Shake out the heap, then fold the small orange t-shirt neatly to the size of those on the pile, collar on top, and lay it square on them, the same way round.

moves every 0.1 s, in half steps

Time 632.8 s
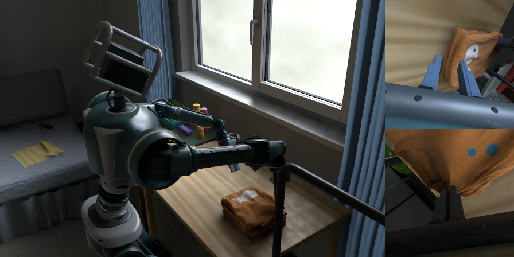C525 R568716525495587452507548587002e539637492 L534708578529578445541438433028e448651630

R513496488
R513494488
R512494491
R506496494
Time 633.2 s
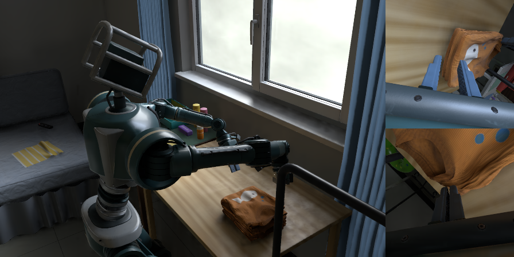C525 R571715523495587452507548587002e539636490 L534708578529578445541438433028e448651630

hold
R500500500
hold
R500502500
R503506497
R509510493
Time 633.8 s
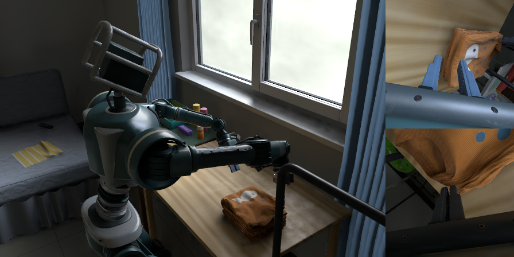C525 R571716523495587452507548587002e540636490 L534708578529578445541438433028e448651630

R512512491503500499500
R511510493503502499500
R511510493
R508510496
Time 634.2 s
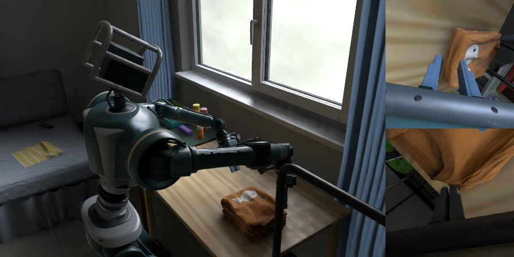C525 R574718521495588453508547588002e539638490 L534708578529578445541438433028e448651630

R508510496
R506508496
R506508496
R505508498
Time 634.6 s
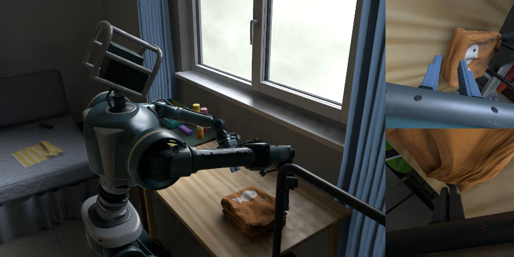C525 R575720520495588453508547588002e539639490 L534708578529578445541438433028e448651630

hold
hold
hold
hold
R506496496497500501500
